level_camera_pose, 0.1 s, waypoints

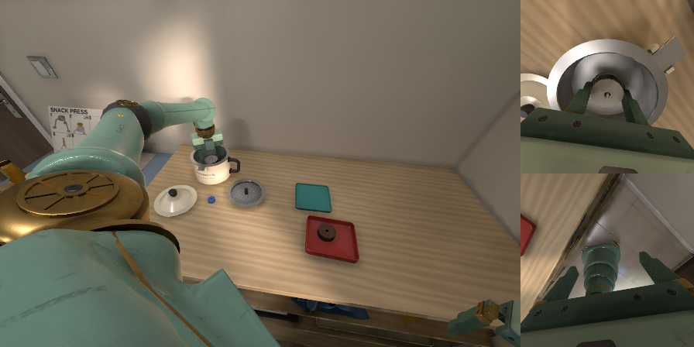R 348 388 26, 0 100 0, 67 0 -74, 110. L -202 503 646, -1 100 0, 92 1 38, 53. Base. Head 48 42. Camera 577, 0 67 74, 100 0 0
R587597256500600500567500426110 L450626412499600500592501538053 B500500500 E500500

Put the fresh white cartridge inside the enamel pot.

R587597257 L450626412500600500592500538067 E499500
